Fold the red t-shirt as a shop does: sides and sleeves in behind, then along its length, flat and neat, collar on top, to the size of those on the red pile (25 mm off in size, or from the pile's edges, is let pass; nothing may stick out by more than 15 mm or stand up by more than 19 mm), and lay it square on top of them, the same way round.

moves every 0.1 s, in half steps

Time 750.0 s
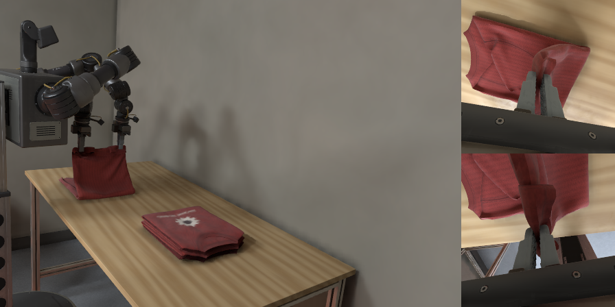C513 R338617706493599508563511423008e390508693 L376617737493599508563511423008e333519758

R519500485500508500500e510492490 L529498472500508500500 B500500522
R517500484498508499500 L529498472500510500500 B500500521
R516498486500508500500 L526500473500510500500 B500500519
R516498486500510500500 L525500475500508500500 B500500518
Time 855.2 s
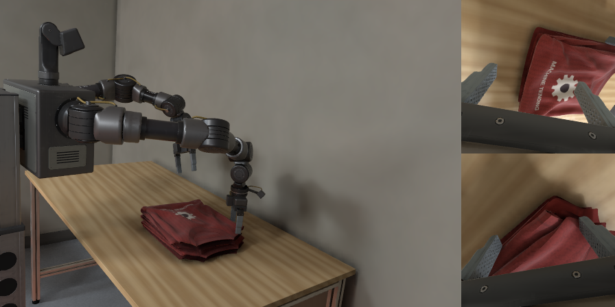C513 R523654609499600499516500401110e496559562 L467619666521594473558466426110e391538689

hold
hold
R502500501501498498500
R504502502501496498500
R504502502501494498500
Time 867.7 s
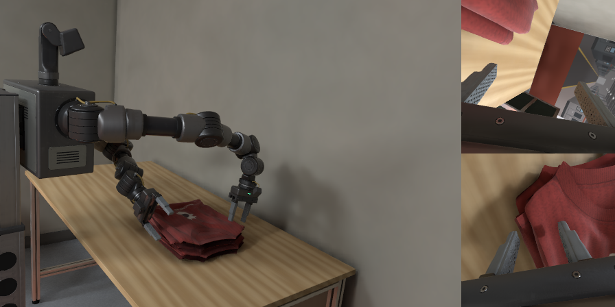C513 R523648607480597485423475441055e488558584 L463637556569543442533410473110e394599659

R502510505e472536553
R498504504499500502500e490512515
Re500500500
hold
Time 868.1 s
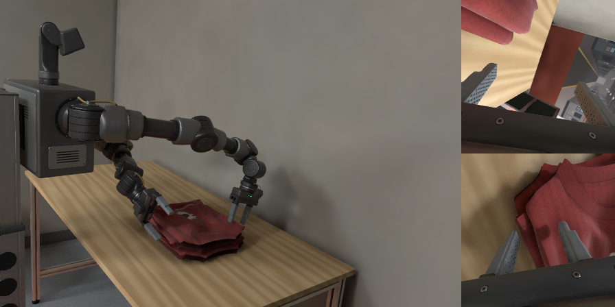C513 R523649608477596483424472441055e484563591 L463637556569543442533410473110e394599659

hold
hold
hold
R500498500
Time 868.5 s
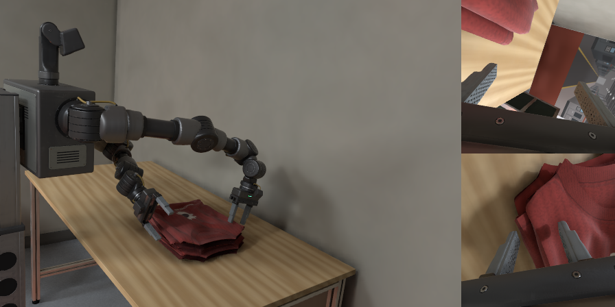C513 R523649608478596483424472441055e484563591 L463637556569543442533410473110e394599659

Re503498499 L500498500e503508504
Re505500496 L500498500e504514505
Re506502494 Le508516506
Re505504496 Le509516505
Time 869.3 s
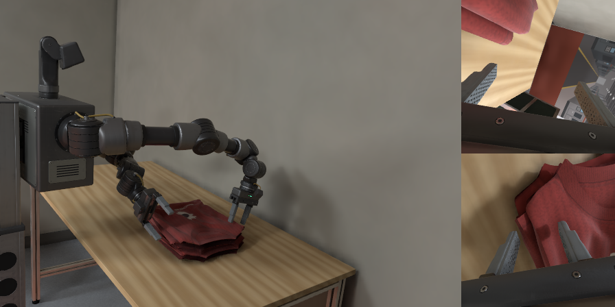C513 R523649608478596483424472441055e486565589 L463637556569543442533410473110e397605660

R498502499e500506500 Le505510503
Re501506498
R498500499
hold
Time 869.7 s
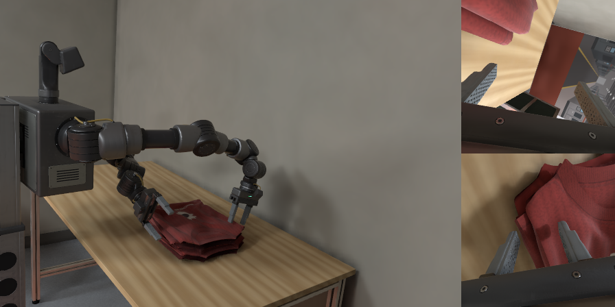C513 R523649608478596483424472441055e486566588 L463637556569543442533410472110e398606661

hold
L498502499
hold
R500502500500500500503e501498498
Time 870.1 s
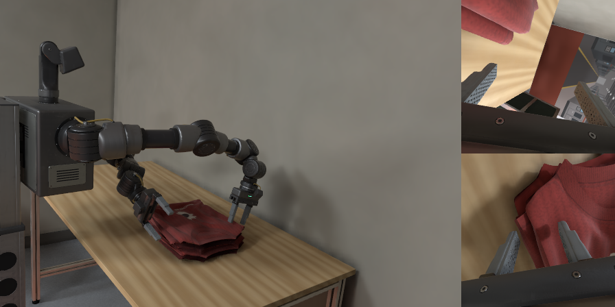C513 R523649608478596483424472441055e486566588 L463637556569543442533410473110e398606660

Re503492495
R501504498501500498500
R499508497502500496496
R499510497503500495500
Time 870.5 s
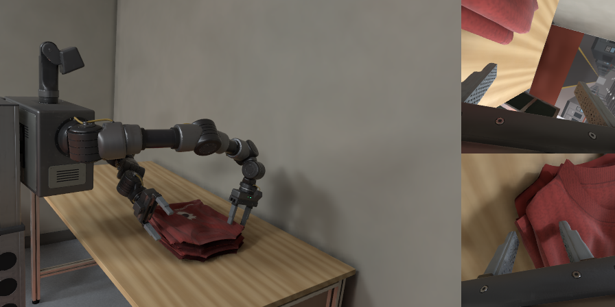C513 R523651608479596484424474441054e487565586 L463637556569543442533410473110e398607660

R501512498503500495500
R500510500
R497508501502500496500
hold
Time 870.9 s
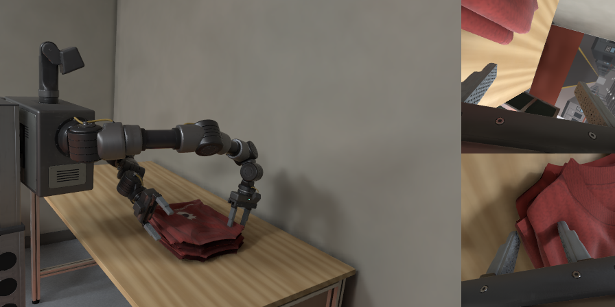C513 R523653608482597485423477440054e489564581 L463637556569543442533410473110e398607660

R501500498
hold
hold
R499500502
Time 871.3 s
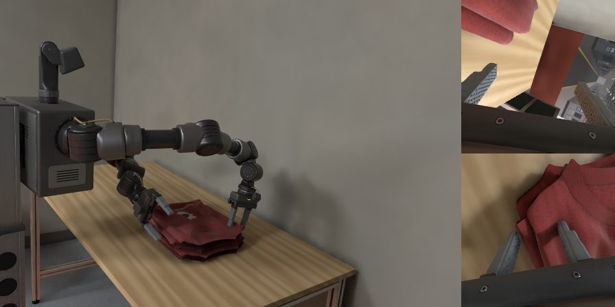C513 R523653608482597486423477440054e490564580 L463637556569543442533410473110e398607660

hold
hold
R498502499
R496504498503500499500
R497504496
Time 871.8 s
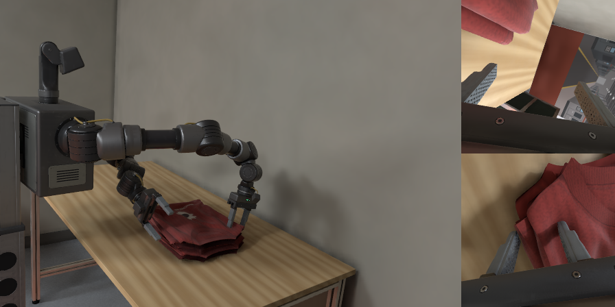C513 R523653607482597486423478440054e490564579 L463637556569543442533410473110e398607660

R501500498502500501495
R502500501
R503500504500500500496
R503500504
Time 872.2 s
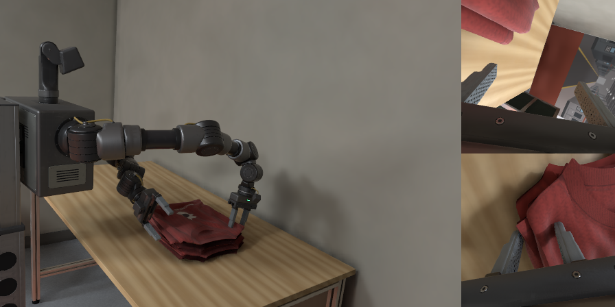C513 R523653608482597487423478440046e490564579 L463637556569543442533410473110e398607660

R504500502500500500496
R504500502
R504498505498500499496
R504498505
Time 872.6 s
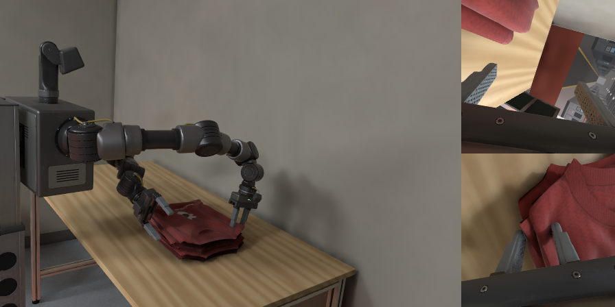C513 R524653608482597486423477440038e489565581 L463637556569543442533410472110e398607660

R503500504500500500496
R504500502
R504498502
hold
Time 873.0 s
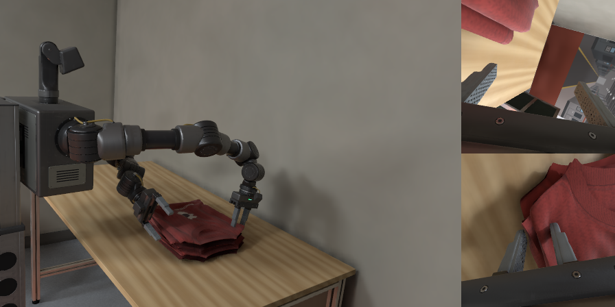C513 R525653608482597486423477440034e489565583 L463637556569543442533410472110e398607660

R501500503
hold
hold
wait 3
R502502501501500498500 L502500501
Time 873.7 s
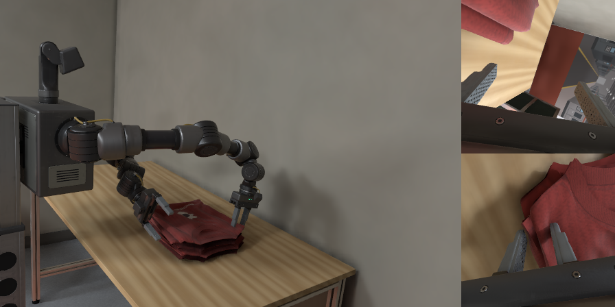C513 R525653609482597486423477440034e488566583 L463637556569543442533410473110e398607660

R503504499501500498496 L503502499
R504502502 L505506498
R504500502500500500495 L506508497
R504500505 L508508498
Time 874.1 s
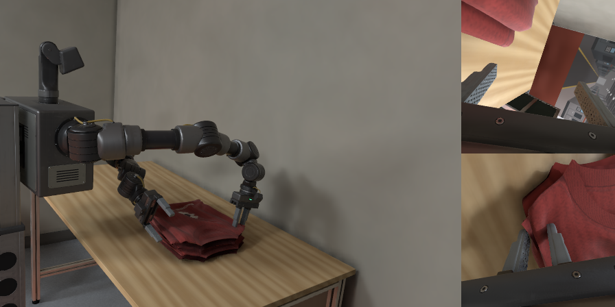C513 R525653609482597487423478440026e488566584 L464638556569543442533410473110e398607660

Re498496504 L510508498
L512508499
R502500501 L511508501
R502500501 L508506502
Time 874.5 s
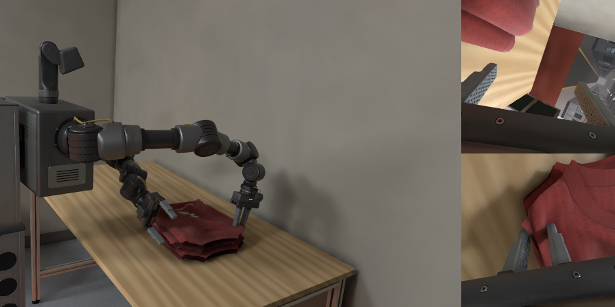C513 R526653609482597486423478440026e488565584 L466639556569543442533410472110e398608659

L510504503
L510502503
L509500505
L510500507
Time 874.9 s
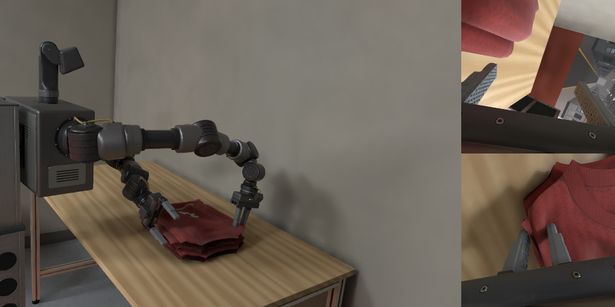C513 R526653609482597486423478440026e488565584 L468640556569543442533410473110e398607658

L509500509
L509498509
L510498507
L510498507
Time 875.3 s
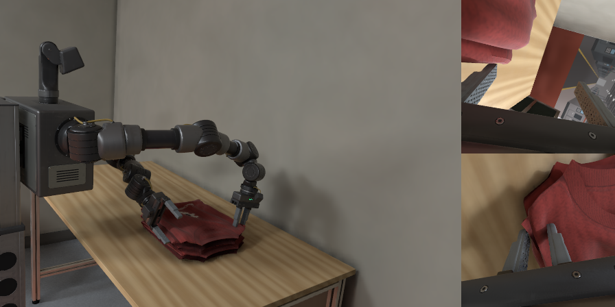C513 R526653609482597486423478440026e488565584 L470640558569543442533410472110e398607659

L510498507
L510496507
L510496507
L508498506
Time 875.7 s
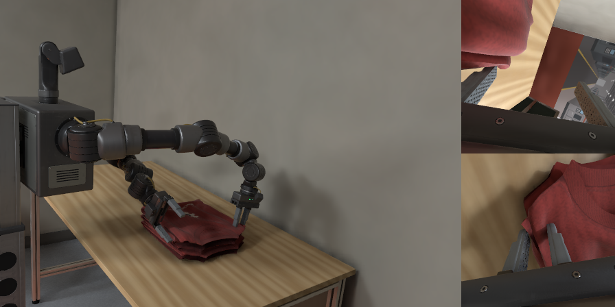C513 R526653609482597486423478440026e488565584 L472639560569543442533410473110e398606660

L506498506
L505498503
L504498502
hold
hold
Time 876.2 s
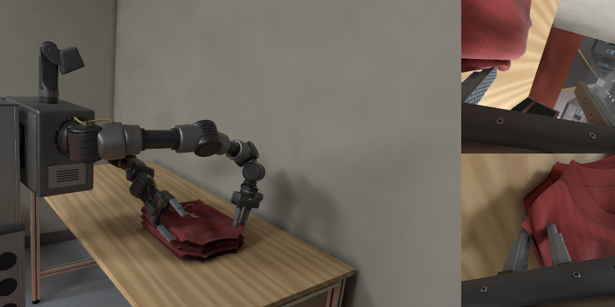C513 R526653609482597486423478440026e488565584 L473639560569543442533410473110e398606660

hold
L502500501
L504500505
L506500506
L508502506499500497500
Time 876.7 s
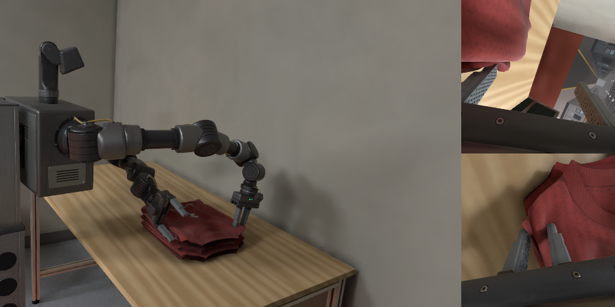C513 R526653609482597486423478440026e488565584 L474639561569542441532409473110e398605660

L508502506
L506502506500500500500
L506500506
L506500506
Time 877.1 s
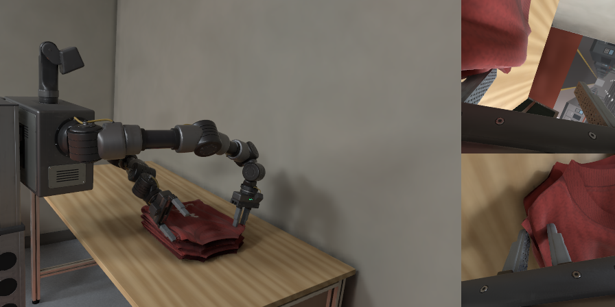C513 R526653609482597486423478440026e488565584 L475639562569542441532409473110e398605660

L506500506
L508500506
hold
L504502502
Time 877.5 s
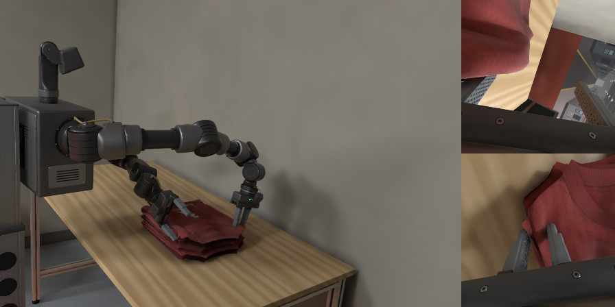C513 R526653609482597486423478440026e488565584 L477639563569542441532409473110e398605661

hold
L500500500
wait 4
L502500501
L504500502
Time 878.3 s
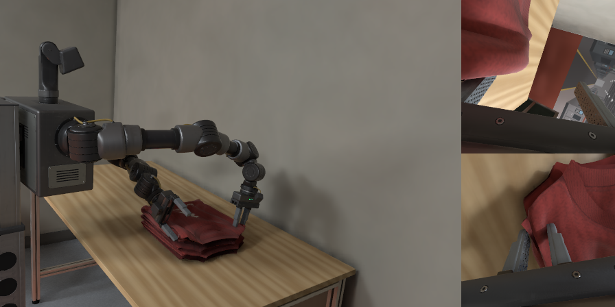C513 R526653609482597486423478440026e488565584 L477639563569542441532409473110e398605661

L505500503
L505500503
L506498506
L506498506
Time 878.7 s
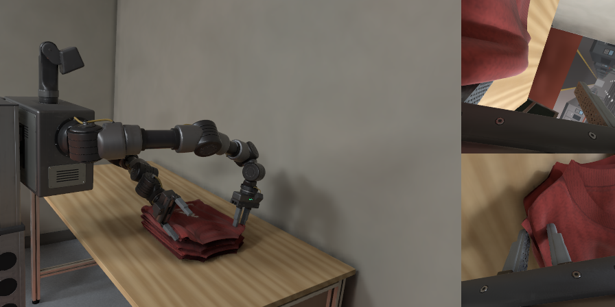C513 R526653609482597486423478440026e488565584 L478639564569542441532409473110e398605661

L506500506
L505500503
L505498503
hold
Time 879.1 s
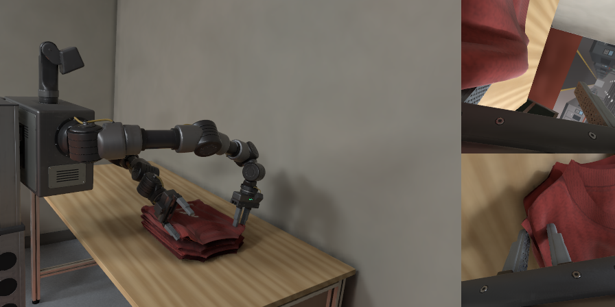C513 R526653609482597486423478440026e488565584 L479639565569542441532409473110e398605661

hold
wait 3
L496500498
L495500497
L493498496
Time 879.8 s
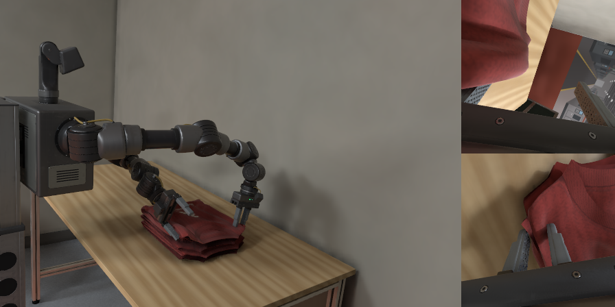C513 R526653609482597486423478440026e488565584 L478639564569542441532409473110e398605661

L490498493e503496499
L487498491e503496499
L484498487
L482498488
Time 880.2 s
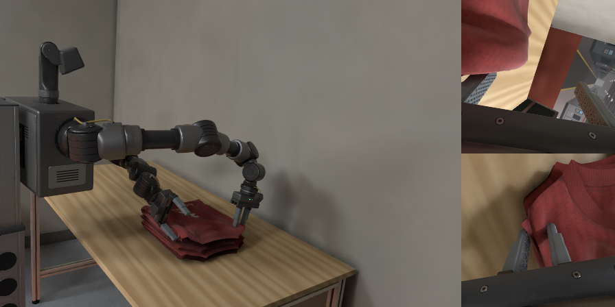C513 R526653609482597486423478440026e488565584 L475638562569542441532409473110e399604661

L482498486
L484498487
L484498487
L482498488
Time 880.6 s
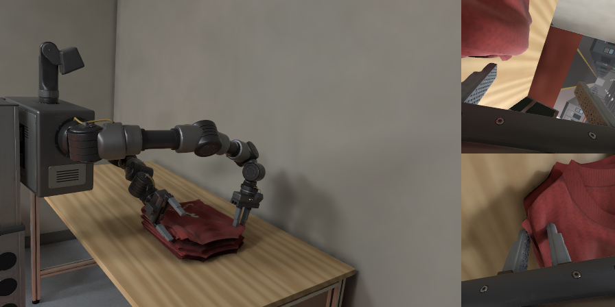C513 R526653609482597486423478440026e488565584 L472638559569542441532409473110e398605660

L483500489
L485500490
L488500489
L492500494
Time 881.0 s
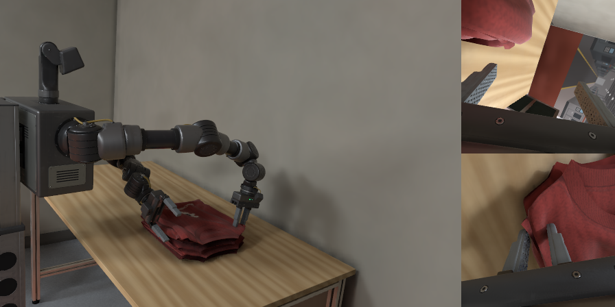C513 R526653609482597486423478440026e488565584 L469638557569542441532409473110e398606659

L496500495
hold
L498498499
hold
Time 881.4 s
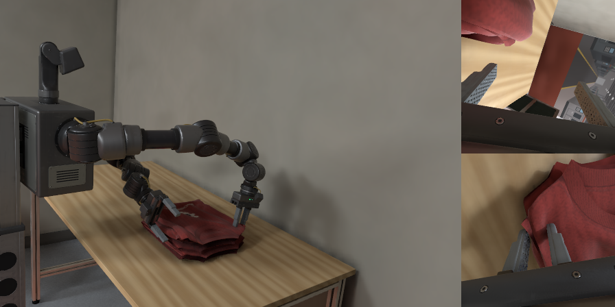C513 R526653609482597486423478440026e488565584 L468638557569542441532409473110e398606659

L500500500
R500500500501500498506
R502496501
R502492501
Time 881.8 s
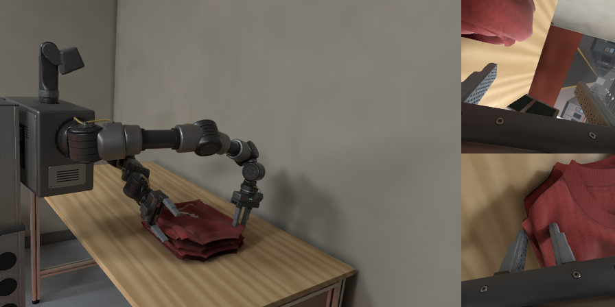C513 R526652609483598487423478440032e488565584 L469638557569542441532409473110e398606659

R502484501
R502478501501500498528
R503472499505500496500
R502468496507500495500
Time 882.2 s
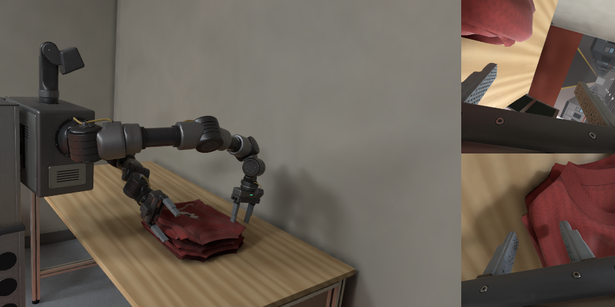C513 R526648609485598489422481440060e489561581 L468638557569542441532409473110e398606659

R502464492510500494500
R501466489510500494500
R502466488512500495500
R501468485512500495500
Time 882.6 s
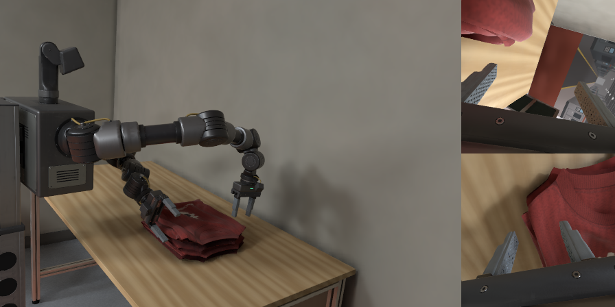C513 R527640607489599497422489439060e493554568 L468638557569542441532409473110e398606659

R501472482512500495500
R501478482509500496500
R500484487506500497500
R499488493
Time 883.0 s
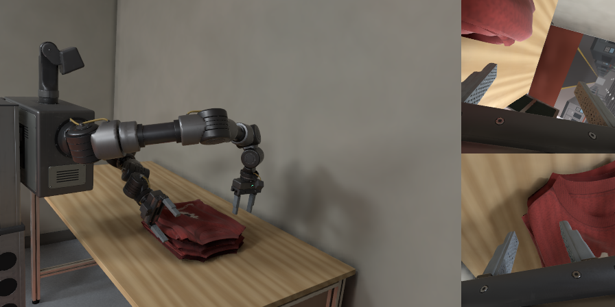C513 R527636604492600502422495438060e495550556 L469638557569542441532409473110e398606659

hold
hold
hold
hold
R497500496502502501540 L494492503
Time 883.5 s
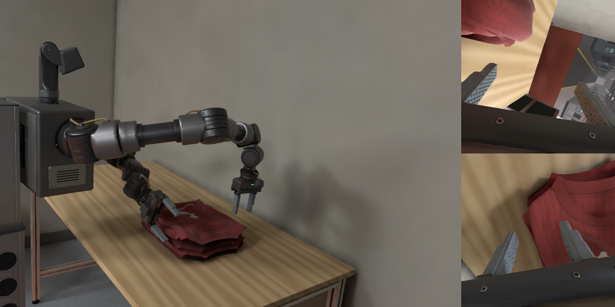C513 R527636604492600503422496438060e495550555 L469638557569542441532409473110e398606659

R495500493504502502540 L489484508501500503500
R491498491504500502540 L482474513503500504500
R489496487504500500538 L476468519504502505500
R486496484505500503500 L470464527507502508500
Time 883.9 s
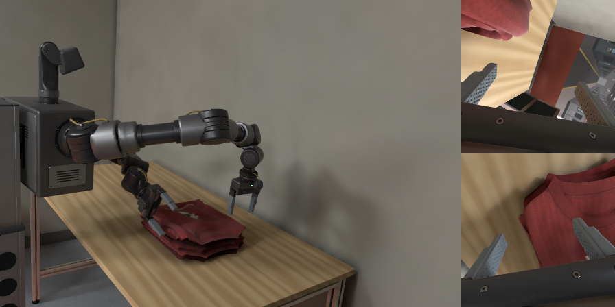C513 R526635602492600505421497439101e495550550 L465633559568545442534410471110e399603663

R483496482507500504500 L467464532509502509500
R482496479509500505500 L467466537509502509500e505452532
R482496479509500505500 L470472543509502509500e503448536
R482496479507500504500 L474474549509504509500
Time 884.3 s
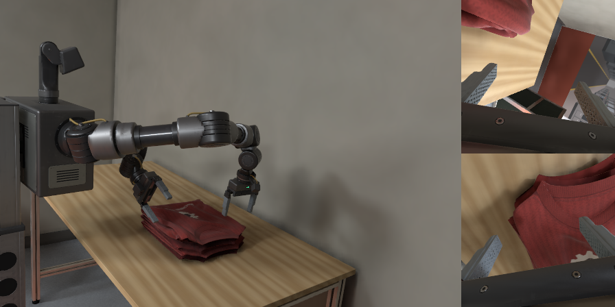C513 R522635597488599511421498438110e496550541 L458626567564552444539415465110e399594669

R482496479507500504500 L476474553509504509500
R482496479507502504500 L481476560509502509500
R482498479509502505500 L484478564509502509500
R482498479508500506500 L488480569509504509500
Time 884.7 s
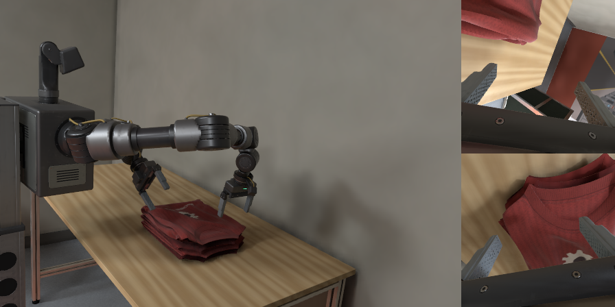C513 R518634593486598517421499439110e495552531 L454621580559559446544420459110e398584678

R482496479506500506500 L493482573509504509500
R481496481507500504500 L496486580510502510500
R483496482507500504500 L497488582509502509500
R484496483507500504500 L499492574507502508500
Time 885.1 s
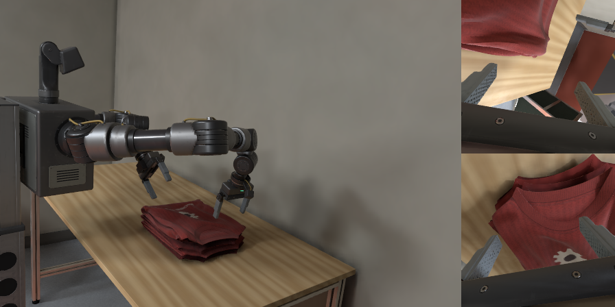C513 R514634588483596522421500439110e494553522 L452617596554567449548425453110e393576689

R488498484505500503500 L502496564508502506500
R490498488504500502500 L503498549
R495498493504500502500 L502498530503502504500
R497500496 L500500516
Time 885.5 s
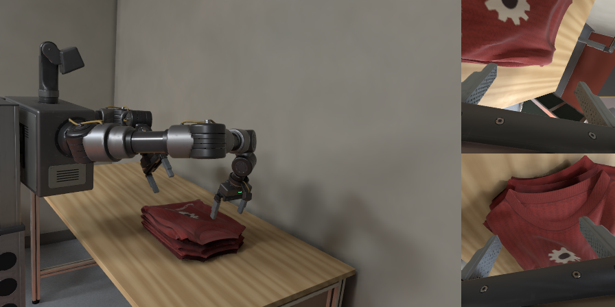C513 R512633586481595525421500439110e493555517 L453617607551570451550429450110e389574695

hold
hold
hold
R492500494501500503500
R485500485503500504500e493500478
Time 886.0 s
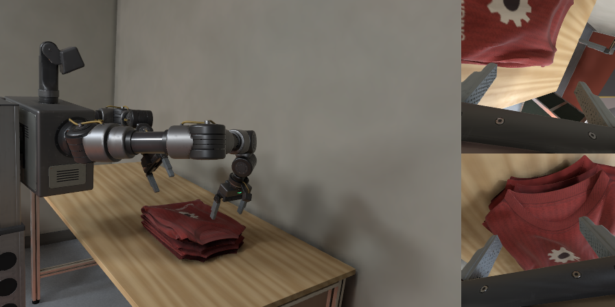C513 R512633585480595525421500439110e493555516 L453617608551571451550429450110e388573695

R475500475504500505500e488504459
R466500466508500506500e483512448
R462502461508500506500
R462502461508500506500
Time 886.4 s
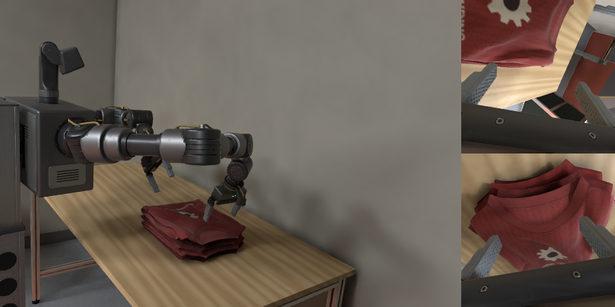C513 R507633580477593529421500439110e489557506 L453617608551571451550429450110e388573695

R470500471506498506500
R481500481504498505500
R490500493
R496500498
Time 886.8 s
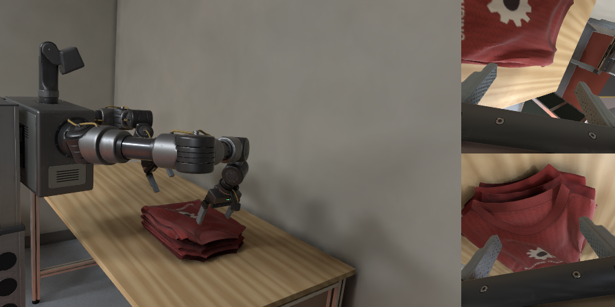C513 R501634574474591533421500439110e487560499 L453617607551571451550429450110e388573695

hold
hold
R492500494502500501500
R483502484505500503500
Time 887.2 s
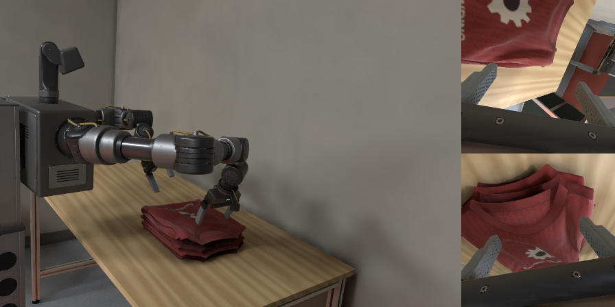C513 R500634573474591533421499438110e486560499 L453617608551571451550429450110e388573695

R472504471507502504500
R463506462508502506500
R459506458510500507500
R461504459510500507500
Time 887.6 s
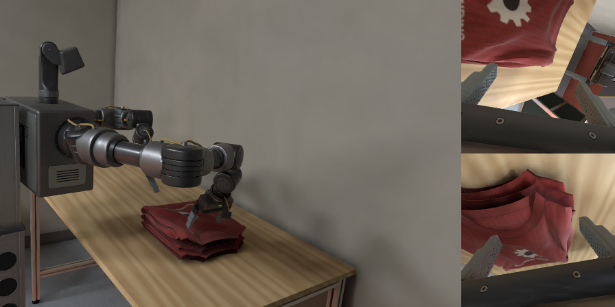C513 R492635565470587539421500439110e480565488 L453617607551571451550429450110e388573695

R470504468508500506500
R479502480
R489502492
R496500498502500501500
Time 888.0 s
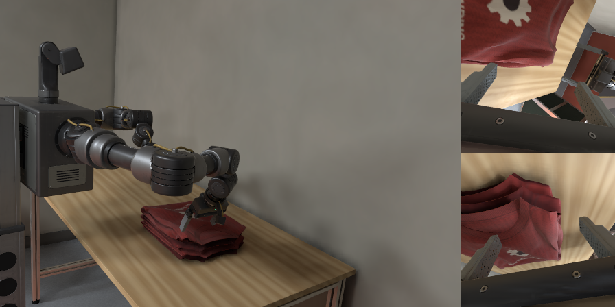C513 R489636561468585542421500439110e475568482 L453617607551571451550429450110e388573695

hold
hold
R495500497 L502500496
R486500492 L506500492499500497500
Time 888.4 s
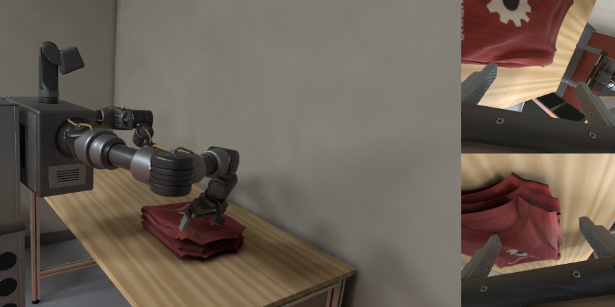C513 R488636561468585542421500439110e475569481 L453617607551571451550429450110e389573695

R478500486 L513500484497498496500
R470500479 L517500477496498495500
R463500476 L521502470494498494500
R457502475 L524502468493498492500
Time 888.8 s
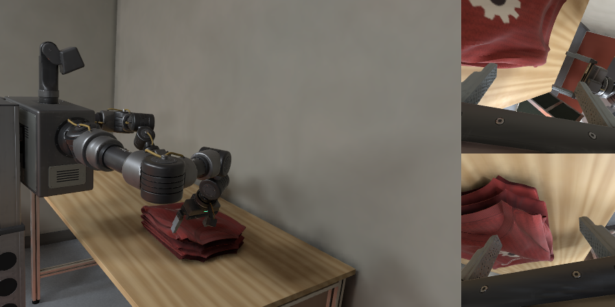C513 R482636557468585543421500439110e470571476 L457617603553568449548426453110e391576692

R454502475 L527504467493498492500
R455502478 L525504466493498492500
R458504485499498502500 L525504466491498491500
R460504485 L525506466490500493500
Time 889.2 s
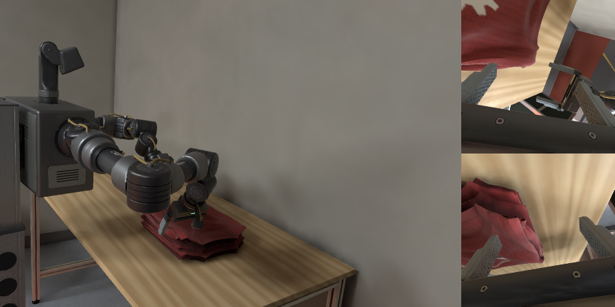C513 R472637552467585542421500439110e464575470 L463618594558561446544420458110e393582687

R464504490 L524506468492498494500e509522480
R467504494 L523506465493498492500e510520478
R470506497e490498490 L522508467493498492500
R470508502 L522510467493498492500
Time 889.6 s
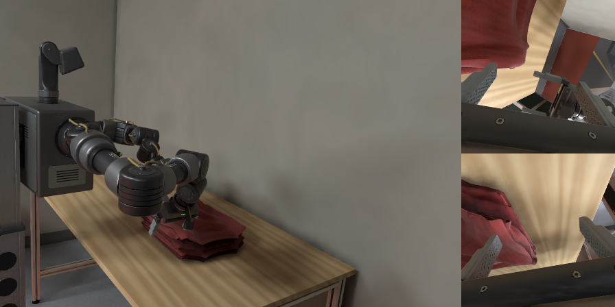C513 R465638551467585542421500439110e460576467 L468620587562555443540416463110e395587682

R474510506 L524508468493498492500
R476514510498500499500 L522508467492498494500
R476524512 L521508466492500494500
R475532514500500500500 L522510467494500494500
